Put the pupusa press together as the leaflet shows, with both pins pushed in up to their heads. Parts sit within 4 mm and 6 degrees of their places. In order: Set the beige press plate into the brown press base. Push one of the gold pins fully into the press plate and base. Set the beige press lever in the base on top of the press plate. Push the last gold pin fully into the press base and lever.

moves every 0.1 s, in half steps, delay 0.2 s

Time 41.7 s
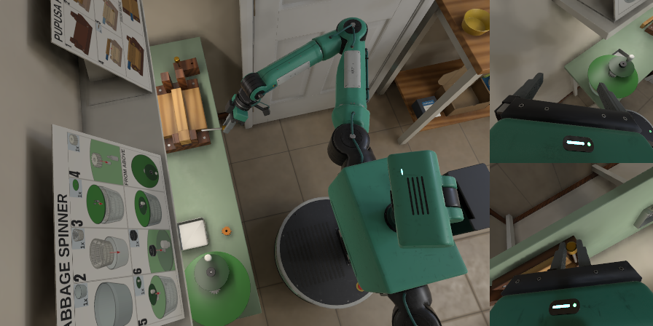C570 R476782389451580466509466406021e585726449 L477719198429564528552521583110e564749138

R490498497
R496498498500500500500
hold
hold
hold
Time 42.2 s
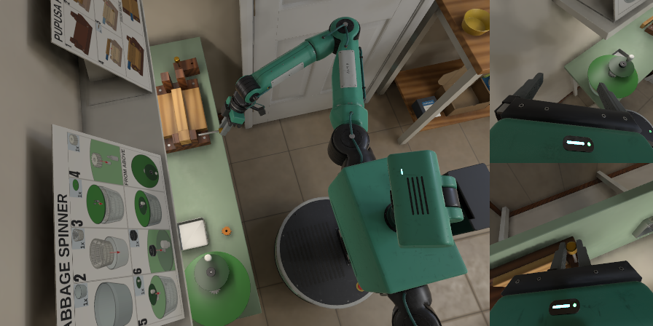C570 R472784388453582466520473406021e580726449 L477719198429564528552521583110e564749138

hold
hold
hold
R500498500
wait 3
R502500499501498502500
R500502500500496500500
R497502500
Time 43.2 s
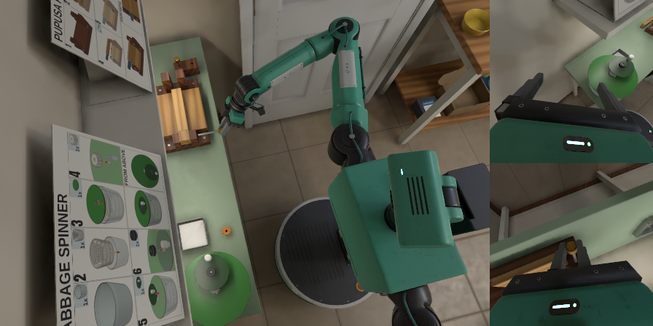C570 R472784388453581466520473406021e580726449 L477719198429564528552521583110e564749138

R493500498e488510501
R490498497
R490498497
R490496497
R490496497
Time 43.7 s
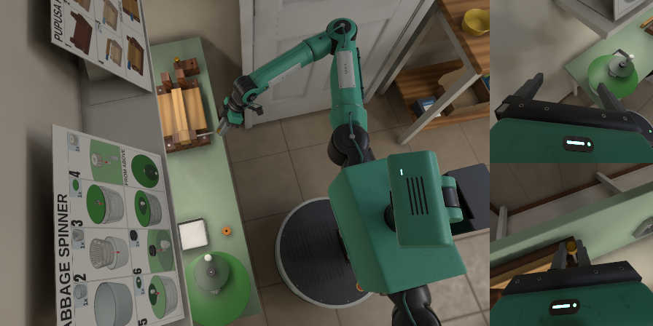C570 R470785388454582465522473406021e578727449 L477719198429564528552521583110e564749138

R490498497
R492498496
R492498496
R490496497
R490496497
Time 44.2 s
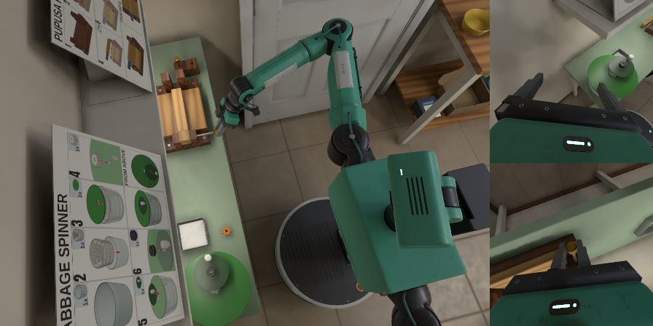C570 R467785387454582465522473406021e574727449 L477719198429564528552521583110e564749138

R490498497
R490498497
R492496496
R492496496
R490498497
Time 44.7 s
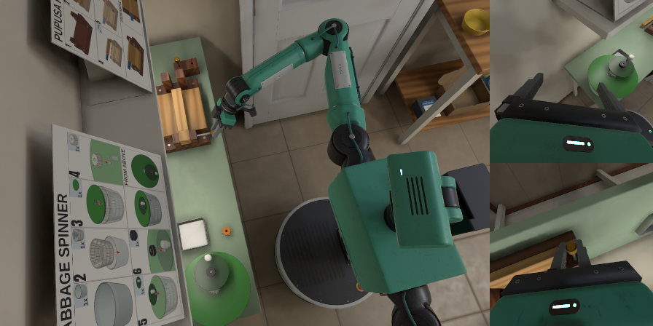C570 R464785387454582465522473406021e571727449 L477719198429564528552521583110e564749138

R490498497
R490496497
R490496497
R490498497
R492498496
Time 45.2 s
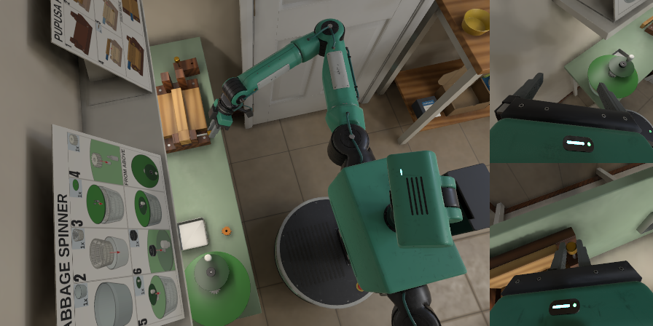C570 R461785386454582465522473406021e568728449 L477719198429564528552521583110e564749138

R492498496
R490496497
R490496497
R490498497
R492498496
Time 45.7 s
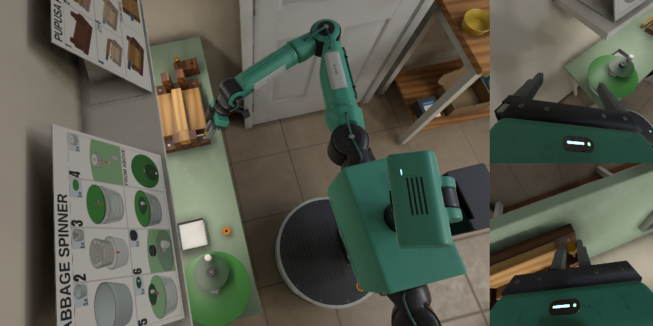C570 R458785385454582465522473406021e565728449 L477719198429564528552521583110e564749138

R492498496
R490496497
R490496497
R490496497
R490498497
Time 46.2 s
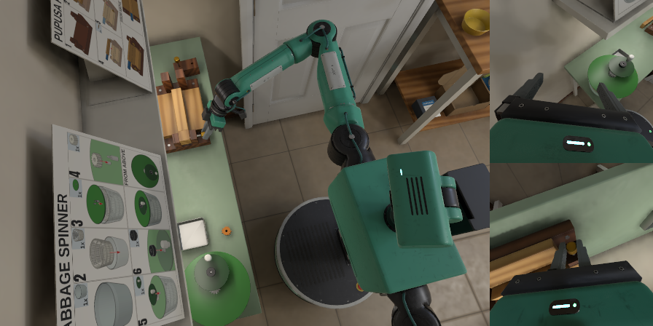C570 R455785385454582465522473406021e561728449 L477719198429564528552521583110e564749138

R490498497
R492496496
R492496496
R490496497
R493498498
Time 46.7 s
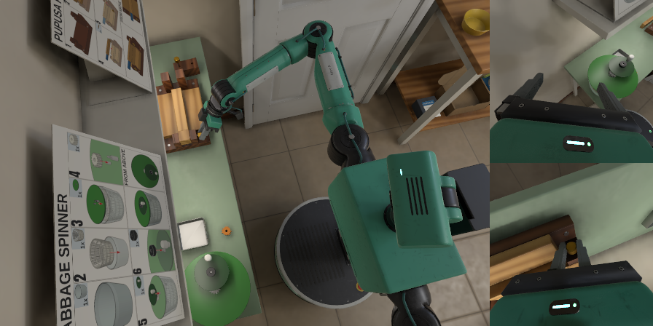C570 R452785384454582465522473406021e558728448 L477719198429564528552521583110e564749138

hold
hold
R497496500
R502498499500500500514
hold
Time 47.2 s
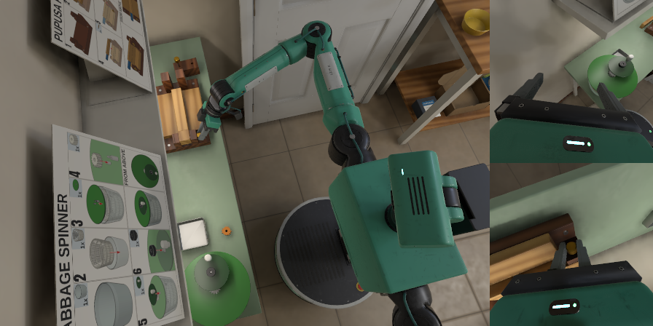C570 R451785384454582465522473406021e557728448 L477719198429564528552521583110e563749138

R502498499
hold
hold
hold
R504496502
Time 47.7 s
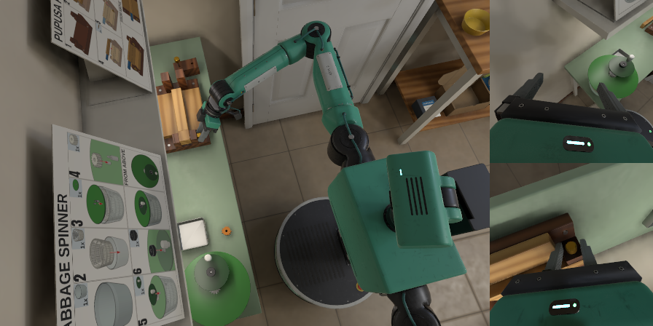C570 R451785383454582465522472406035e557728448 L477719198429564528552521583110e564749138

R515486506
R529476511
R533472513499508498500
R527472512496516495500
R514474512494528492500
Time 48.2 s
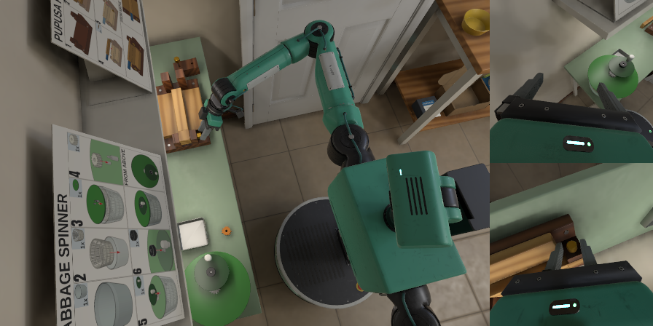C570 R454782385454582465522473406035e561728449 L477719198429564528552521583110e564749138

R506476511490540490503
R499478508489548489500e493504500
R495478509487554490500e487506500
R489480509485556491500e479506499
R485484507485554491500
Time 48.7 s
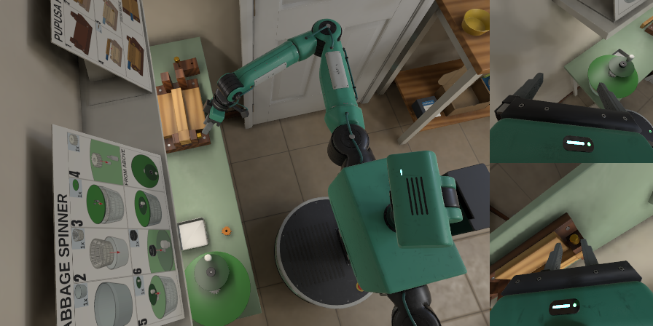C570 R457776388452583474492466406038e565728449 L477719198429564528552521583110e564749138

R482488506485554494500
R482488506485554494500
R481488505484556495500
R478486504483556498500
R475488504484554499500
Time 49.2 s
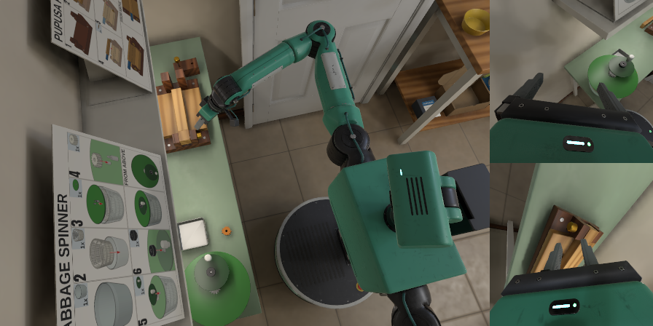C570 R453773390449585488446457428038e559728448 L477719198429564528552521583110e563749138

R475486504484554499500
R472486504483556501500
R472488504482554503500
R472488504484554505500
R474488505484554505500
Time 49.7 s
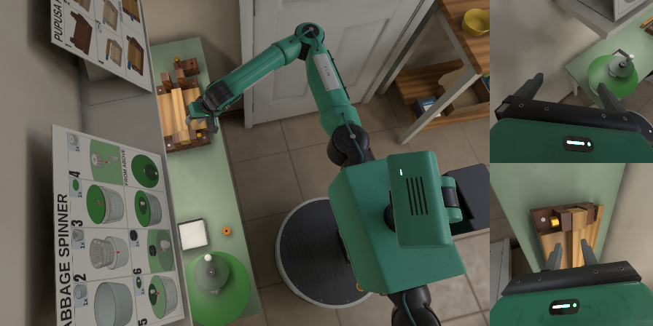C570 R445770391448585502418450471038e549728446 L477719198429564528552521583110e564749138

R472490504483554508500
R472492504483554508500
R471494502483554511500
R471496502484554512500
R472498504484554512500e459496483 Le500502500
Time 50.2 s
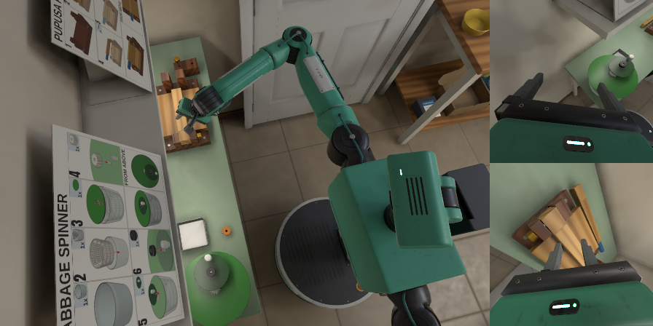C570 R438768393448584515419446521038e538729443 L477719198429564528552521583110e564749138

R474500505484554515500
R474502505485552517500
R475508504485552517500
R472510504485552519500
R472512504483552521500
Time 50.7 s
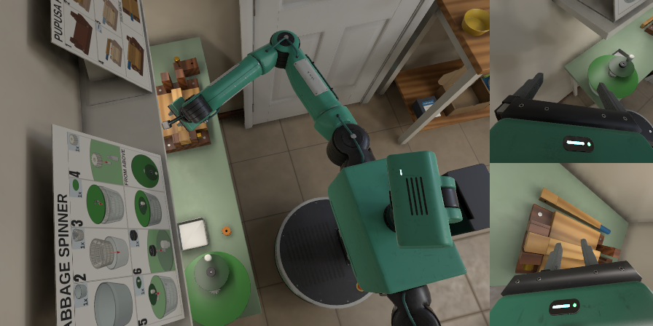C570 R429768394449581529447444564038e528729439 L477719198429564528552521583110e564749138

R474512502483550521500
R475514504486550521500
R474514505486550521500
R475516504484550522500
R475514504485550524500e461506472
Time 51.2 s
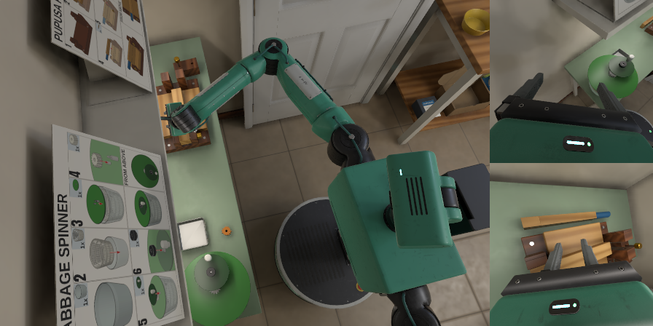C570 R422772395452578541493450587038e519732433 L477719198429564528552521583110e564749138

R474514505485550524500
R474512505485550524500
R474514505486552521500
R474512505486552521500
R472510504487550523500
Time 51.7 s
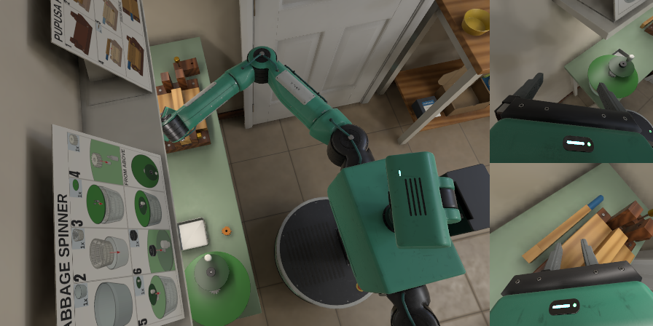C570 R414777396458575552543466584038e510734427 L477719198429564528552521583110e563750138

R474506505487550523500
R474504505487552520500
R474502505488552517500
R475502504490550513500
R479500506491544512500
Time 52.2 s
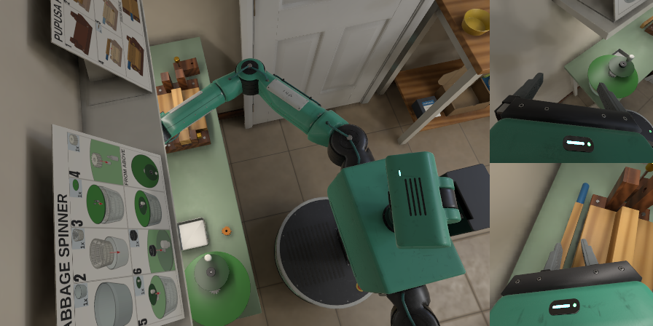C570 R406780398471575559582487556038e500738417 L477719198429564528552521583110e563750138

R488502507494536512500
R495506509496524508500
R497508510500510503500
R499506508501504502500
hold
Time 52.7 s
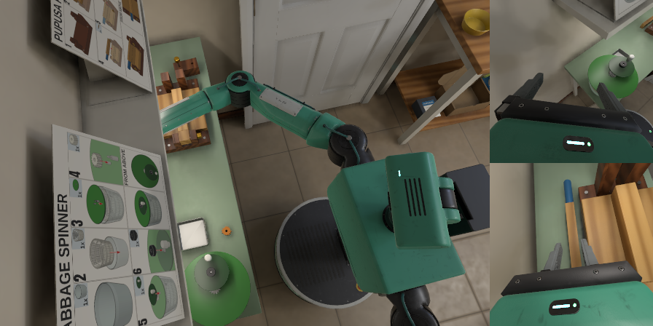C570 R401781400486577562597499522038e492740407 L477719198429564528552521583110e563750138

hold
R503498500
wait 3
R501500502
R501504504
R501508504
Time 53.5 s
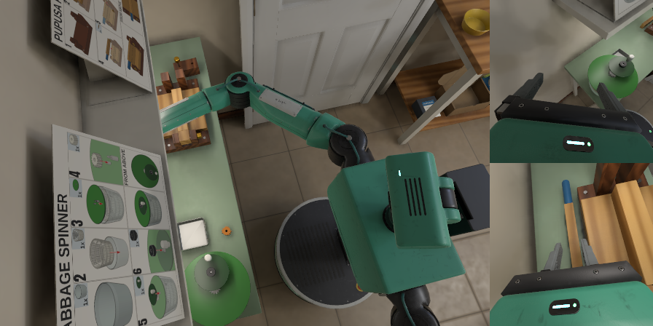C570 R401782401487577562598500521038e492740407 L477719198429564528552521583110e563750138

R502508506
R502508506
R502508506
R501508504
R500506507
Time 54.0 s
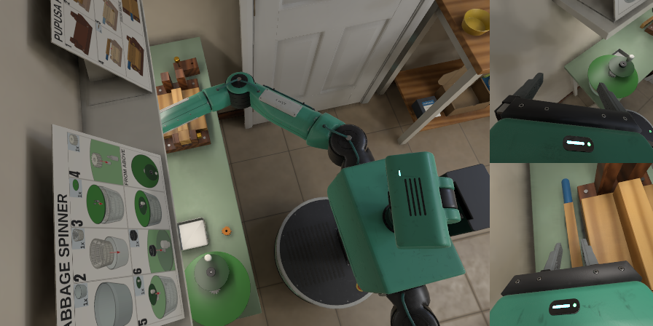C570 R400785402487577562598500521038e492741407 L477719198429564528552521583110e563750138

R500506507
R500506507
R500506507
R500506507
R500506507
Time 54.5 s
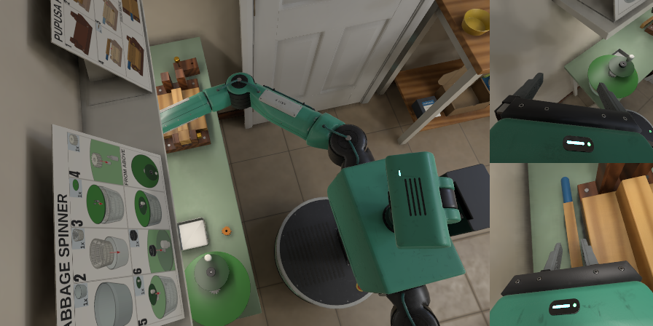C570 R400787404487577562598500521038e493742407 L477719198429564528552521583110e563750138

R500506507
R500508507
R500508507
R502506506
R502506506
